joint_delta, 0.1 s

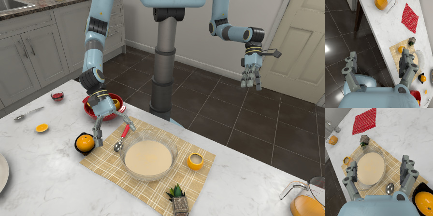R joints 6 20 77 -128 37 -15, 570 -337 924, 76 26 -60, 5 -94 -34, 104. L joints -6 10 113 18 -65 -151, 479 246 997, 66 -16 -73, 27 -86 43, 104. Torso joints 637. Camera 1028 -346 1454, -72 25 -65, 27 96 7

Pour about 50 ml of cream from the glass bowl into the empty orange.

R523481469433564540500 L500501500501500500500
